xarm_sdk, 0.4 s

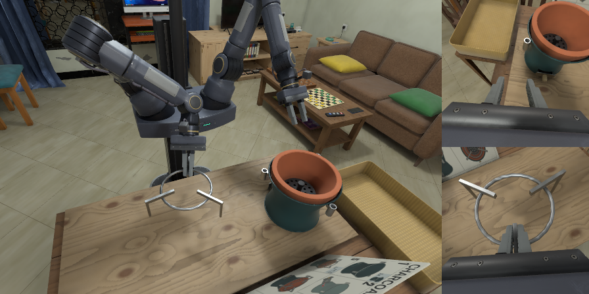R 480 -120 968, 57 -23 -79, -38 -93 0, 8. L 443 330 1053, 67 6 -74, 8 -100 0, 40. Base. Camera 998 -257 1526, -69 33 -64, 39 92 5
right.set_servo_cartesian([480.3, -119.7, 967.6, -179.9, -38.2, -22.2])
right.set_gripper_position(60)
left.set_servo_cartesian([443.3, 330.4, 1052.9, -180.0, -42.0, 4.9])
left.set_gripper_position(309)
base.move(0.0, 0.0, 0.0)

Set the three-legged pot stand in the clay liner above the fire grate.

right.set_servo_cartesian([501.5, -84.2, 1057.3, -179.8, -38.9, -4.7])
right.set_gripper_position(4)
left.set_servo_cartesian([443.5, 330.6, 1052.7, -180.0, -42.0, 4.9])
